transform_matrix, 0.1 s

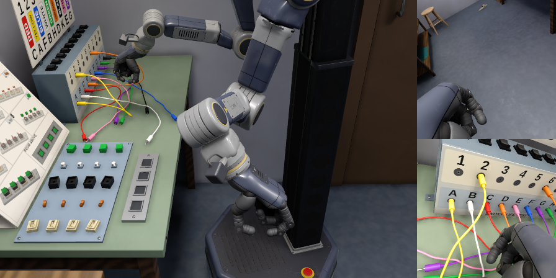R 452 -254 896, 11 19 -98, 67 -74 -7, 10, tips 17 29 106, 18 64 107, 7 44 74, -10 40 66, -21 39 60. L 260 538 955, 13 20 -97, 95 -29 7, 10, tips 18 -29 106, 18 -65 107, 6 -43 74, -10 -40 66, -22 -39 59. Base. Camera 445 1000 1531, -17 -79 -58, -97 23 -4
right matrix: 0.737 0.667 0.109 0.452 0.643 -0.742 0.189 -0.254 0.207 -0.070 -0.976 0.896; gripper: 0.010; thumb: 0.017 0.029 0.106; index: 0.018 0.064 0.107; middle: 0.007 0.044 0.074; ring: -0.010 0.040 0.066; little: -0.021 0.039 0.060
left matrix: 0.271 0.953 0.133 0.260 0.936 -0.293 0.196 0.538 0.225 0.071 -0.972 0.955; gripper: 0.010; thumb: 0.018 -0.029 0.106; index: 0.018 -0.065 0.107; middle: 0.006 -0.043 0.074; ring: -0.010 -0.040 0.066; little: -0.022 -0.039 0.059
base: 0.000 0.000 0.000

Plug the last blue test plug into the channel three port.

right matrix: 0.589 0.804 0.078 0.431 0.781 -0.591 0.201 -0.244 0.208 -0.058 -0.976 0.883; thumb: 0.017 0.030 0.106; little: -0.021 0.039 0.059
left matrix: 0.271 0.953 0.132 0.260 0.936 -0.293 0.195 0.538 0.225 0.071 -0.972 0.955; index: 0.017 -0.064 0.107; little: -0.021 -0.039 0.058
